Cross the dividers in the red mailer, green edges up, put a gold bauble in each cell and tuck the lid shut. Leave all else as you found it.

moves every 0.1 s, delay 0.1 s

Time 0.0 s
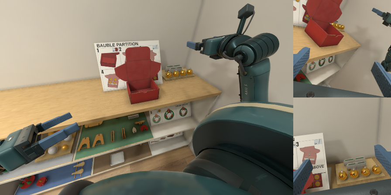C539 R559516370484506599598488517110e600579298 L443558298568507573570464438110e408603201

hold
B502498500
B507493500
B515486500
B523478501
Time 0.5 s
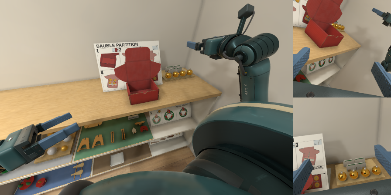C539 R559516370484506599598488517110e600579298 L443558298568507573570465438110e408604200

B529472501
B532468501
B535466500
B536465500
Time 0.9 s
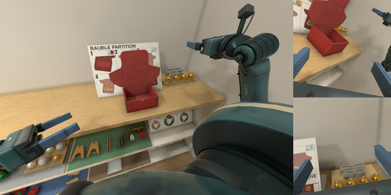C539 R559516370484506599598488517110e599579296 L443558298568507573570464438110e407603198

B536466501
B532469501
B527474501
B522479500
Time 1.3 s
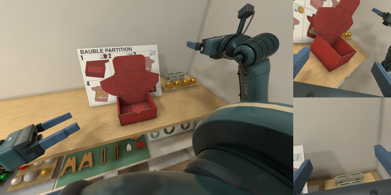C539 R559516370484506599598488517110e600579296 L443558298568507573570464438110e407603199

B515485500
B508492500
hold
hold
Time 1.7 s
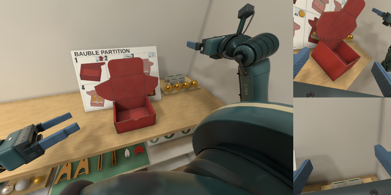C539 R559516370484506599598488517110e600579298 L443558298568507573570464438110e408603201

hold
hold
R499510507497501506460
R497521514493503512460
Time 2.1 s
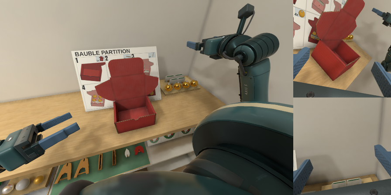C539 R559516370484506599598489517110e600579298 L443558298568507573570465438110e408603201

R496532523488506518460
R495539528484509521460
R495544531481511522460
R495543530480512520460
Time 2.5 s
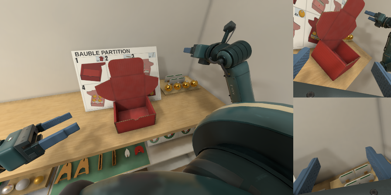C539 R558530380490521597598517507077e598580300 L443558298568507573570464438110e408603201

R495542529479514518460
R495539528479516515467e499476523
R495536527478517513500e498471526
R495533525477518512500e495466529
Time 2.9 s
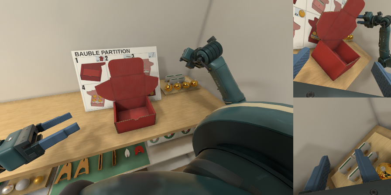C539 R556547393501548588589539478041e596575308 L443558298568507573570464438110e408603201

R496530523478519510500e488469530
R497527522478520508500e480473531
R496524520478520507500e471478532
R495521519478520507500e465479532
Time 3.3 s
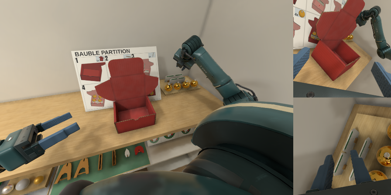C539 R554559403514574566572538442030e591562320 L443558298568507573570465438110e408603201

R494518517478520505500e461479530
R495515516478520504500e459474528
R495511514480519503500e458471525
R495508512482518502500e459468519
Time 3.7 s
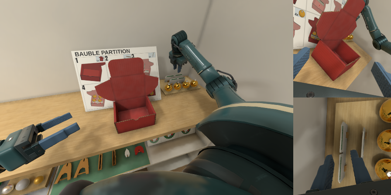C539 R553567410523592533548519414030e576553333 L443558298568507573570464438110e408604201

R495506510486515501500e460469516
R497503508489512501500e463471512
R498502505493508501500e472479507
hold
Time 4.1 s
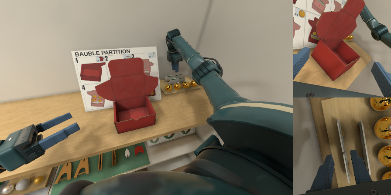C539 R551569414525596509529501404030e559540340 L443558298568507573570464438110e408603201

hold
hold
R500502500500500500488
R500511499
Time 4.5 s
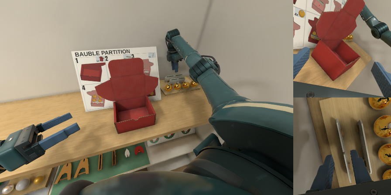C539 R551570414525597507527500404029e556538340 L443559298568507573570464438110e408604201

R501521499e508509500
R501524500
R501521500
R500518500
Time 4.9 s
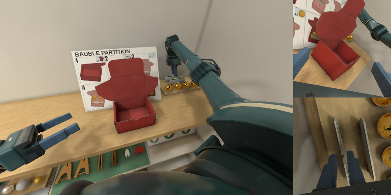C539 R551577414525597507527500404018e558541340 L443559298568507573570464438110e408604201

R500516500
R499510500
hold
R500500500
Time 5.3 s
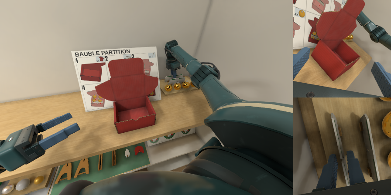C539 R551583414525597507527500404018e559544339 L443559298568507573570464438110e408604201

R500500500500500500482
hold
hold
hold
hold
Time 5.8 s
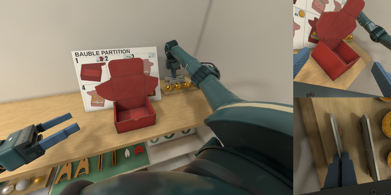C539 R551583414525597507527500404003e559544339 L443559298568507573570465438110e408604201

hold
R500489500
R500478499
R499468493501499501500
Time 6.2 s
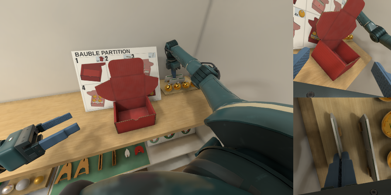C539 R551581414525597507527500404002e559544339 L443559298568507573570464438110e408604201

R499466486501498501500
R499469475502498502500
R498476463502498503500e543499487
R497487454502498503500e549498482
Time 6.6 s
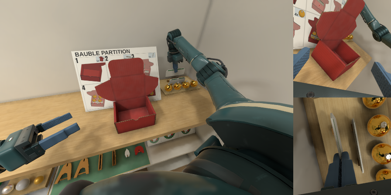C539 R551568408523597510529503404002e566541338 L443559298568507573570464438110e408604201

R496495448502498502500e550496477
R495499445502498502500e544497476
R496499445501498503500
R496498446501497503500
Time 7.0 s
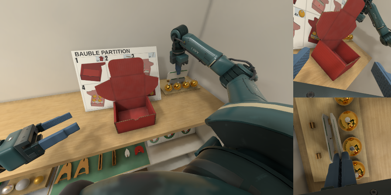C539 R549564388520597516532509406002e586540329 L443558298568507573570464438110e408603201

R495498446501497503500
R495498446501498503500
R494498447501498503500
R489499448501498502500
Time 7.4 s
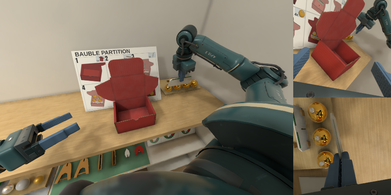C539 R547563365516597520536513408002e598539319 L443558298568507573570464438110e408603201

R483499450501497501500
R476499457e495496505 Le500500501
R472499465499498500500e487492513 Le500500501
R467499471498498500500e478488520
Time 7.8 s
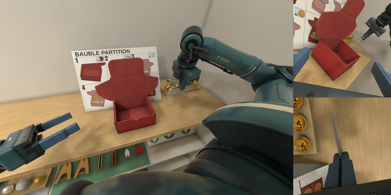C539 R540563345514596523539516409002e601537317 L443558298568507573570464438110e408603201

R460500475497498499500e466484527
R452500478497498498500e455480532
R449500482497498497500e447477531
R448500484496498497500e446472525
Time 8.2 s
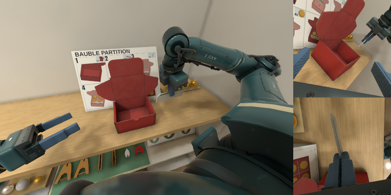C539 R524562334515597520542512410002e588530327 L443558298568507573570464438110e408604201

R449501486496498497500e446466517
R448500486497498497500e445462510
R449500486497498497500e445462503
R452500487497498498500e448466498
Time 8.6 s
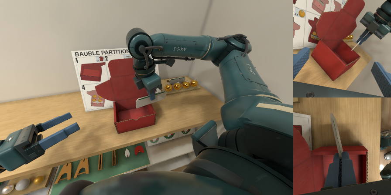C539 R503562328520597516545505411002e565517335 L443558298568507573570464438110e408604201

R461500490497498498500e459473495
R473500493e471481494
R486501497
R496500499
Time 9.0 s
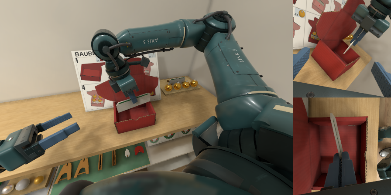C539 R486562324523596513547500412002e547505334 L443558298568507573570465438110e408604201

hold
hold
R499507507e500498499
R498515513e499497499
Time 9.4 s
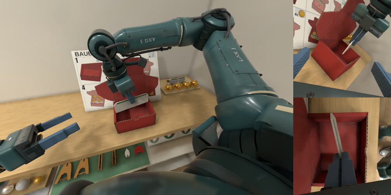C539 R485562323522597513547501412002e546504334 L443558298568507573570464438110e408603201

R499524510e497502501
R499529504500499500500
R500532500
R500531500
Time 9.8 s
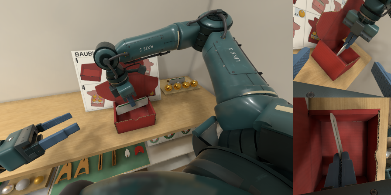C539 R485572327523597512547500412002e545506334 L443558298568507573570464438110e408604201

R500525500
R500517500
R500512500
R500510500500500500518
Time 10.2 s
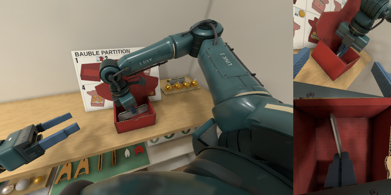C539 R485582327523597512548500412002e543510336 L443558298568507573570464438110e408604201

R500507500
hold
hold
hold
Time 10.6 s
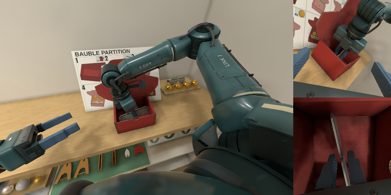C539 R485585327523597512548500412020e542512337 L443558298568507573570464438110e408604201

hold
R500487500
R501474499
R503463497
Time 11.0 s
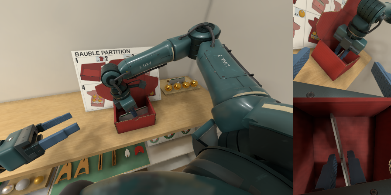C539 R485583327523597512548500412020e543511336 L443558298568507573570464438110e408604201

R509462496
R524472501
R541486507
R551496511e555506493
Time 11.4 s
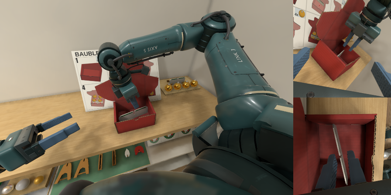C539 R489569326522597513548500412020e550506334 L443558298568507573570464438110e408604201

R553499511
R552500511
R553501512
R553500513
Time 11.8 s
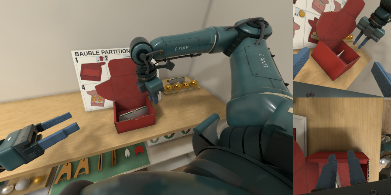C539 R511568331522597513548501412020e573510330 L443558298568507573570464438110e408603201

R552500514
R550500519500501499500
R546501526500502499510
R540501536500503499500
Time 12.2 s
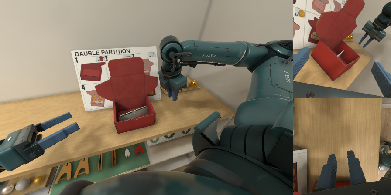C539 R532568337522597512548501412020e594522321 L443558298568507573570465438110e408603201

R532501543500504499500
R522500549500505499500e500500500
R513500552500505499500e492491507
R507500555501505499500e484486513
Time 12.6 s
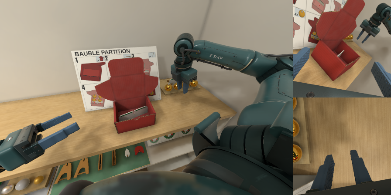C539 R546568353523597510543500410030e600529317 L443558298568507573570465438110e408603201

R504501556501505500500e479485516
R503500555501505500500
R503500556501505499500
R503501556502505499500
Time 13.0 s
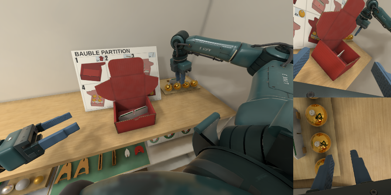C539 R549568375523597508536499407030e593523323 L443558298568507573570464438110e408603201

R503501554502505500500
R502500545501504500500
R501500534501503500500
R500500519
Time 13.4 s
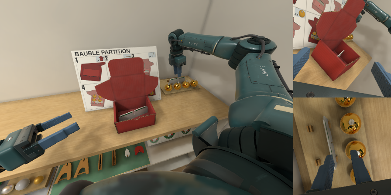C539 R550569396524597506529499404030e579519330 L443558298568507573570465438110e408603201

hold
hold
R499500501
R499502501501500500488
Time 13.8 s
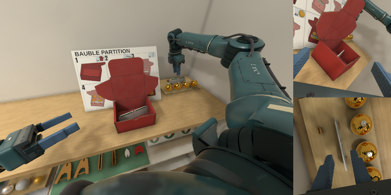C539 R550569401524597507528500404030e575519332 L443558298568507573570465438110e408603201

R499511501
R499522501
R499525501
R500523500
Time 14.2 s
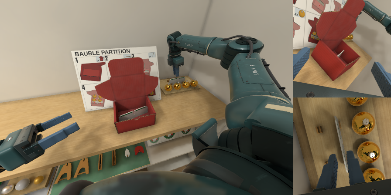C539 R550573401524597508528501404018e575521333 L443558298568507573570465438110e408603201

R500519499
R500517500
R500510500
R500504500
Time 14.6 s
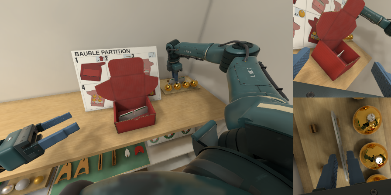C539 R550581401524597508528501404018e576524333 L443558298568507573570464438110e408603201

hold
R499500500500500500482
hold
hold
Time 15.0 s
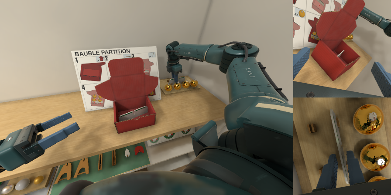C539 R550582401524597508528501404015e576524333 L443558298568507573570464438110e408603201

hold
hold
hold
R500489500
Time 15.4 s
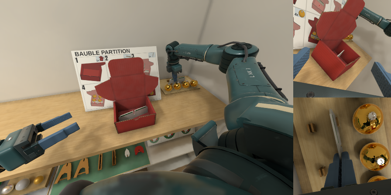C539 R550582401524597508528501404002e576524333 L443558298568507573570464438110e408603201

R500477499500499500500e500489498
R500467494500495500500
R499465485500490499500
R498469472499486500500
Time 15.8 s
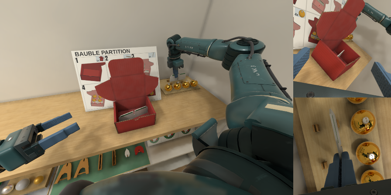C539 R550573399524597509532501405002e577521332 L443558298568507573570464438110e408603201

R497477461499483500500
R496487452499482500500
R495494448499483500500
R494497446499484500500
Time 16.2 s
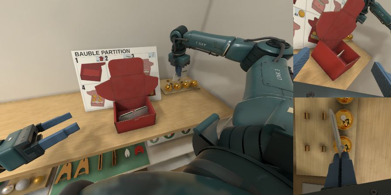C539 R548564382522597515554501416002e589521325 L443558298568507573570464438110e408603201

R493498445499484500500
R493498446499484500500
R493498446499483500500
R491498448498483500500
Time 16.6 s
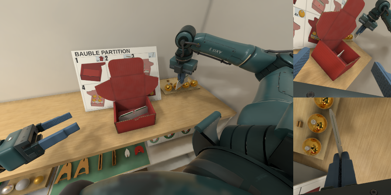C539 R545563360518596520572501431002e600527317 L443558298568507573570464438110e408603201

R487499450498482500500
R482499456499482500500
R478499462499481500500
R474500470499481500500e493486506
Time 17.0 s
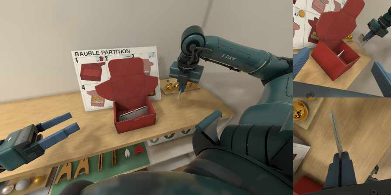C539 R539562341513596524588500452002e603530314 L443558298568507573570465438110e408603201

R471500476499481500500
R468500481499481501500
R466501484499481501500
R465501488499481500500
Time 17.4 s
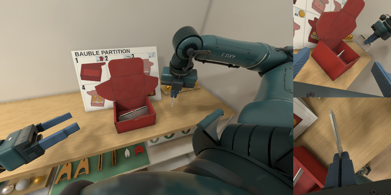C539 R527562331506597526597500478002e599523317 L443558298568507573570465438110e408604201

R464500490499481500500
R464500491499481500500e474478513
R464501492500481501500e474480511
R464500492500481501500
